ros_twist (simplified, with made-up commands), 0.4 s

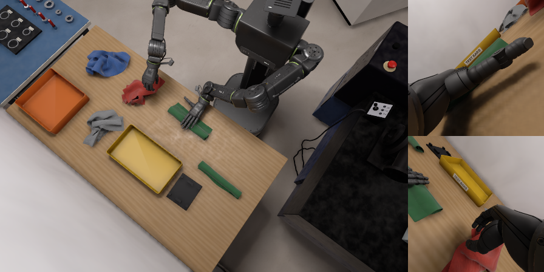R 500 -370 933, 0 0 -100, 100 9 0, 27, tips 12 20 104, 18 59 105, 3 59 105, -11 59 102, -23 61 92. L 512 -148 794, 42 -3 -91, -91 9 -42, 81, tips 103 -4 28, 22 -122 80, 4 -129 85, -15 -122 82, -34 -105 70. Base. Camera 874 176 2095, -24 -16 -96, -55 84 0

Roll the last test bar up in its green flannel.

right_twist: {linear: {x: 0.000, y: 0.000, z: 0.000}, angular: {x: 0.00, y: 0.00, z: 0.00}}
right_gripper: {position: 0.027}
right_thumb: {thumb_x: 0.000, thumb_y: 0.000, thumb_z: 0.000}
right_index: {index_x: 0.000, index_y: 0.000, index_z: 0.000}
right_middle: {middle_x: 0.000, middle_y: 0.000, middle_z: 0.000}
right_ring: {ring_x: 0.000, ring_y: 0.000, ring_z: 0.000}
right_little: {little_x: 0.000, little_y: 0.000, little_z: 0.000}
left_twist: {linear: {x: 0.056, y: -0.007, z: -0.006}, angular: {x: 0.00, y: 0.00, z: 0.00}}
left_gripper: {position: 0.081}
left_thumb: {thumb_x: 0.000, thumb_y: 0.000, thumb_z: 0.000}
left_index: {index_x: 0.000, index_y: 0.000, index_z: 0.000}
left_middle: {middle_x: 0.000, middle_y: 0.000, middle_z: 0.000}
left_ring: {ring_x: 0.000, ring_y: 0.000, ring_z: 0.000}
left_little: {little_x: 0.000, little_y: 0.000, little_z: 0.000}
cmd_vel: {linear: {x: 0.000, y: 0.000}, angular: {z: 0.000}}
